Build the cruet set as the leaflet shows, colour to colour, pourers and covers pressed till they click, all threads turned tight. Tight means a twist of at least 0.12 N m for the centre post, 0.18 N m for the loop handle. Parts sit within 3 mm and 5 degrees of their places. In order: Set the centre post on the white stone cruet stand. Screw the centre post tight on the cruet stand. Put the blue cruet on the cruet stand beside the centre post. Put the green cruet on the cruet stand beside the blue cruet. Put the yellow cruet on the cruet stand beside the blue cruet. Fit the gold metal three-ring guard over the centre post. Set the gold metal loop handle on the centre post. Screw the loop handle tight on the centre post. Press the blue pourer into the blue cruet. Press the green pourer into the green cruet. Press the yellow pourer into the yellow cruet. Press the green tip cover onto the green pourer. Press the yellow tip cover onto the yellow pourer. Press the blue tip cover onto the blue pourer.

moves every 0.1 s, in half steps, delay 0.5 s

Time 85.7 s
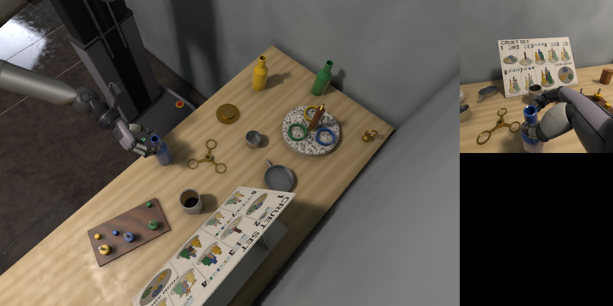C565 R452685345576563515520500402028t513520604i520561605m506560605r492534555e349625374

Rt500499500i500495500m500499500
Ri500495500
Rt500506499i500499500m500497499r500500499
Rt501513497i499498499m499494498r500500498
Rt501517495i499495498m499492497r500500497
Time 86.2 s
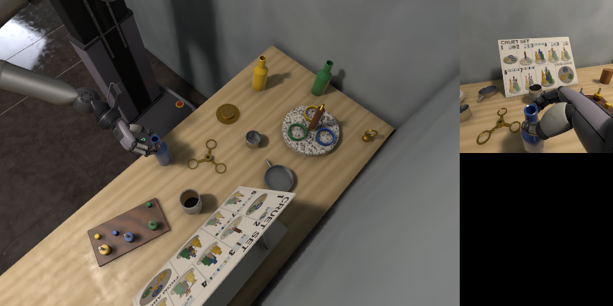C565 R452685345576563515520500402021t513522605i520555605m506556606r492534556e349625374

hold
Rt501515496i499493498m500491497r500500498
Rr500500498
Rt501512497i499495498m500492497r500500498
Rt501510498i499496499r500500498
Rm500493498r500500498
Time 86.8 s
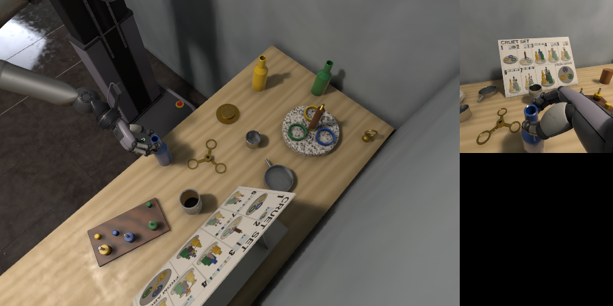C565 R452685345576563515520500402018t513523604i520553605m505555606r492534554e349625374

Rr500500498
Rr500501498
hold
R501496503
R501484503r500501499
R504470501
R516450497
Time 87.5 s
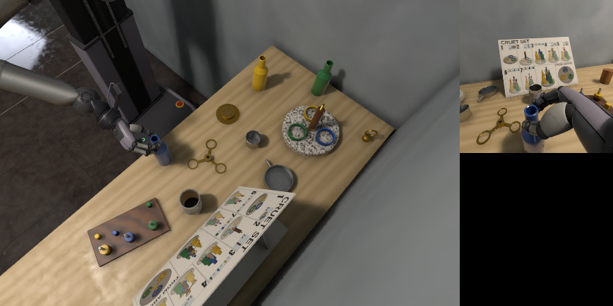C565 R452685345576563515520500402018t513523605i520552605m506554606r492534549e349625374

R535438492500498500500
R564438484t500512497m499493497r500501499
R593444475500496500500t501513496i500495498
R612452470t501515496m499492496
R622456467i499495498
R612460470498498499500
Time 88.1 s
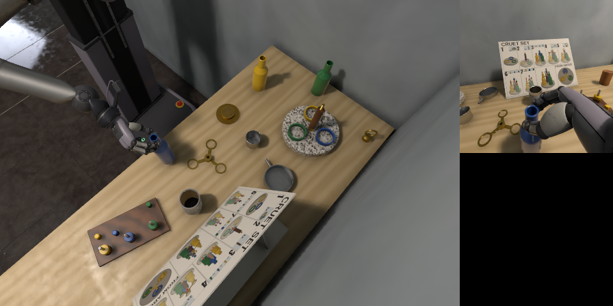C565 R453680345576563515519500402018t513523605i520552605m506554606r492536548e348625375

R599460476
R575466482
R552472488
R530482494500500500500
hold
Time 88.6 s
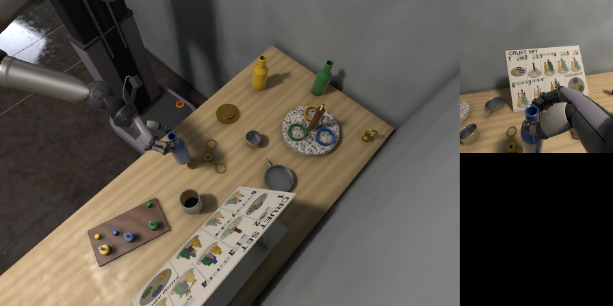C565 R472671339576563517522500402017t513523605i520552605m505554605r492536547e367616366

hold
hold
hold
B501500501
B504499509
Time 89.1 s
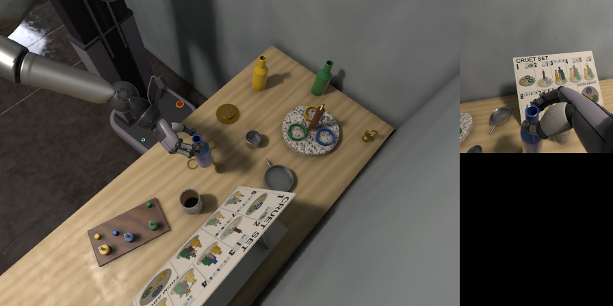C565 R485666335576563517522500403017t513523605i519552605m505554605r492536547e378612365

B511498525
B520496543
B527495556
B530495564
B530495566
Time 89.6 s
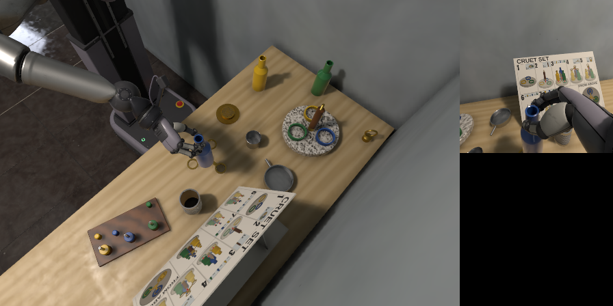C565 R486665335576563518523500403017t513523605i519552605m505554605r492536547e380612364

Rt500515496 B529495562
B525496553
B518497540
B509498523
hold
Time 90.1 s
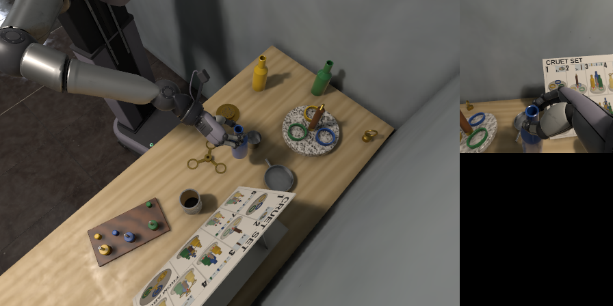C565 R519666345571563531540500408017t513523605i519552605m505554605r492536547e412612353

hold
hold
hold
hold
hold
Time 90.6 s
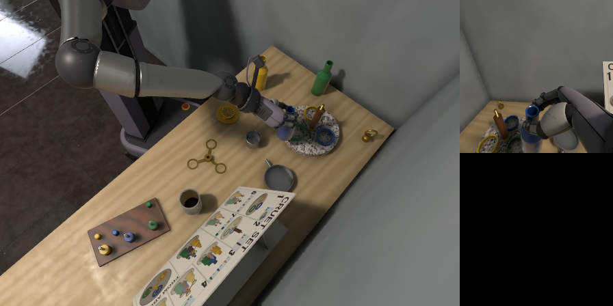C565 R545666358566563542553500415017t512523605i519552605m505554605r492536547e433612350

hold
hold
R503484499
R511472493
R531464475
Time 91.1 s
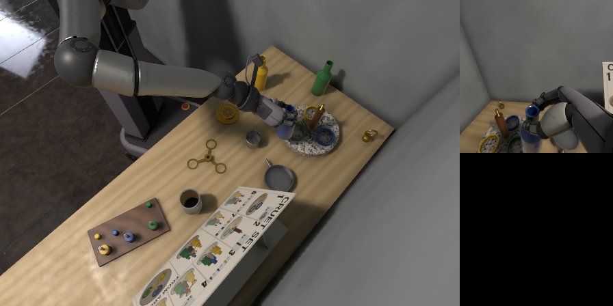C565 R544665357566563541553500415017t512523605i519552605m505554605r492536547e433612350

R552464458500498500500
R580474442
R599484441500498500500
R609490471
R612490508498498499500
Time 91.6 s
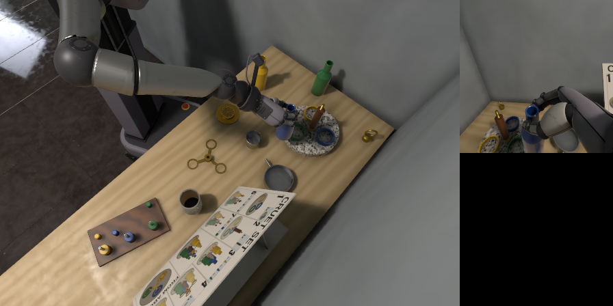C565 R544663357566563542553500415017t512523605i519552605m505554605r492536547e434609351

R605494550
R591502575499498497500
R570522574
R548540559
R527544536498500499500
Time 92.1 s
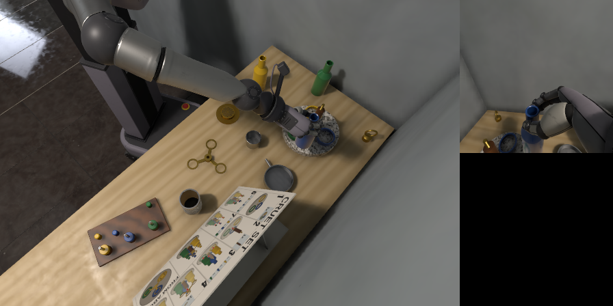C565 R561660347565563543555501416017t512523605i519552605m505555605r492536547e456602363

R514540520
R503532508
R499530504
R499526502
R499524502
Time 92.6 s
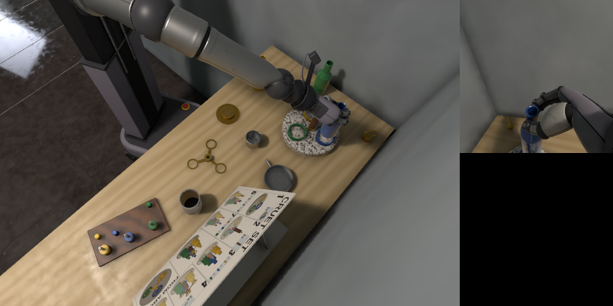C565 R577664359565563544556500417017t512523605i519552605m505555605r492536547e469608373

R499516502
hold
hold
R497498503t502515496i500495499m500491497
hold
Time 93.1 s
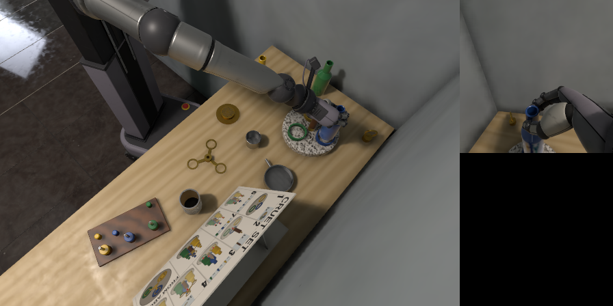C565 R578671360565563543556500417017t512523605i519552605m505555605r492536547e469615372

hold
hold
hold
hold
R497496503
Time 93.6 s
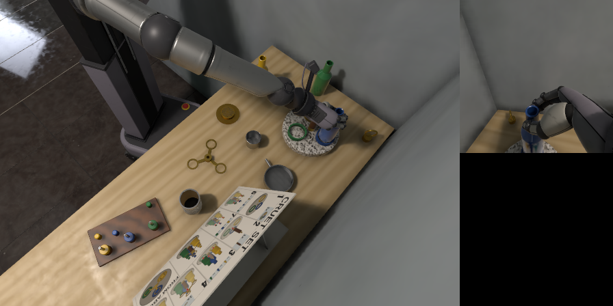C565 R578673360565563543556500417017t512524605i520552605m505555605r492536547e469616371

hold
hold
hold
R500498504
R500502506
R502504507
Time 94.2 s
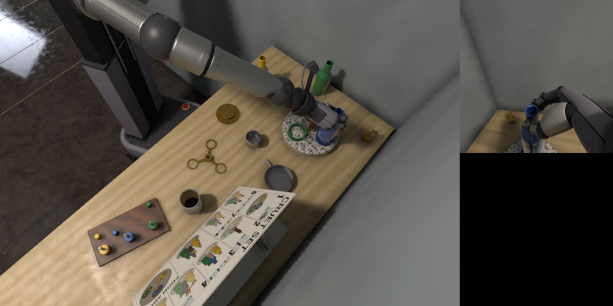C565 R578673360565563543556500417017t512524605i520552605m505555606r492536547e469616371

R502508507
R502512505
R502518505
R506520507
R510520508
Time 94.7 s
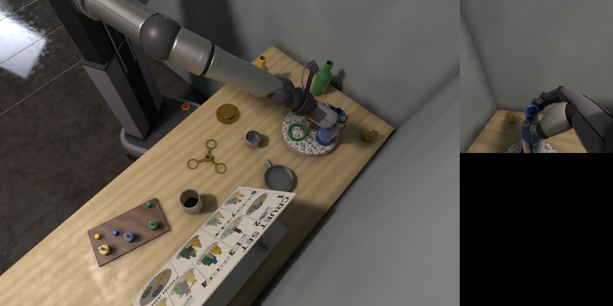C565 R578673360565563543556500417017t512524605i520552605m505555606r492536547e469617371

R507514509
Rt503514495m499490496
R500500504
hold
hold
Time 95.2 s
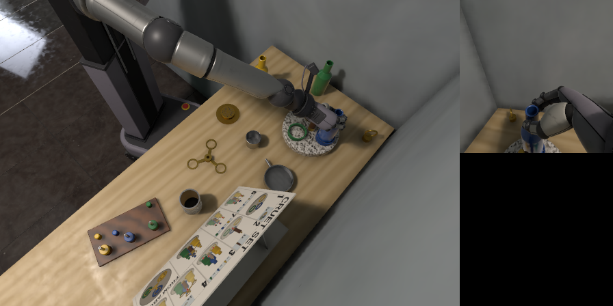C565 R579677361565563543556500417017t512524605i520552605m505555606r492536547e470620373

hold
R499498504t501507498i499497499m500495498
Rt500500501i500499500m500499500
Rt500499500i500502500m500502500
Rt500498500i500503500m500503500
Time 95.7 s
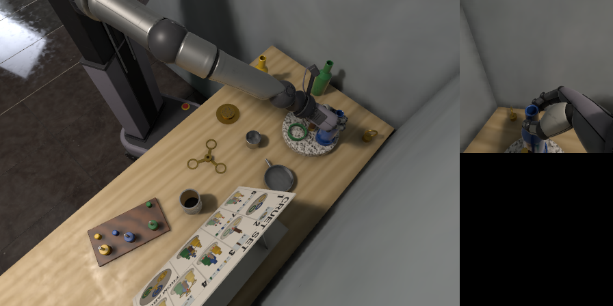C565 R580678361565563543556500417017t513524604i520552605m505555605r492536547e471621374

Rt500498499i500504500m500504500
Rt500494500i500509500m500507500r500499502
Rt500495500m500505500r500499504
Rt500497500r500499504
Rt500499500r500499505
Rr500499504
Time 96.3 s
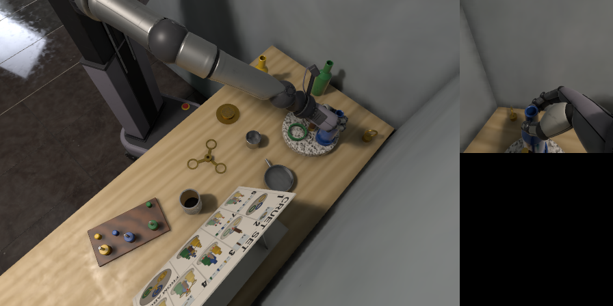C565 R580678362565563543556500417022t513521604i520554605m505557605r492536547e471621374

Rr500499504
hold
hold
R489488496
R478478490
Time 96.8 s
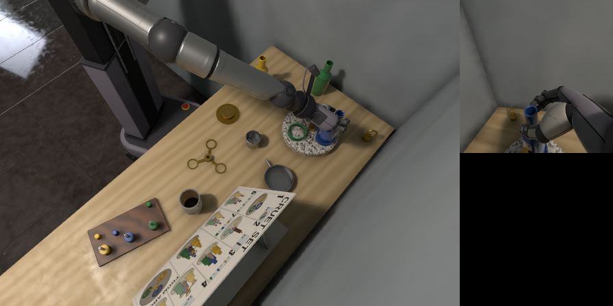C565 R580678362565563543556500417034t512516604i520563605m505562606r492535552e471621374

R470468482
R468462483m500501500
R468450488500496500500
R470442499500494500500t500499500i500501500
R474442522500490500500
R478456552500488500500i500501500m500501500e470464482
